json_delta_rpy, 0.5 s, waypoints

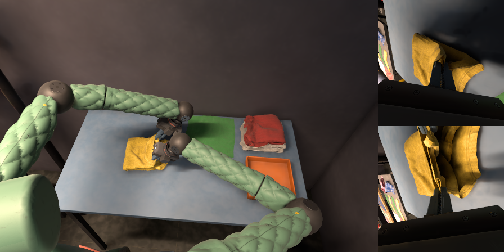R 641 -74 69, 12 60 -79, 11 -80 -59, 4. L 760 -66 69, -15 59 -79, 3 -80 -60, 4. Base. Camera 10 -309 1097, 63 8 -77, 11 -99 -1

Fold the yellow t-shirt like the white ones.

{"right": {"position": {"x": 2.1, "y": -28.0, "z": -25.8}, "rotation": {"roll": 3.2, "pitch": -0.1, "yaw": 0.1}, "grip": 0.00}, "left": {"position": {"x": 1.5, "y": -27.6, "z": -26.4}, "rotation": {"roll": 3.1, "pitch": 0.0, "yaw": -0.3}, "grip": 0.00}, "base": {"forward": 0.0, "left": -0.1, "turn_left": 0.0}}
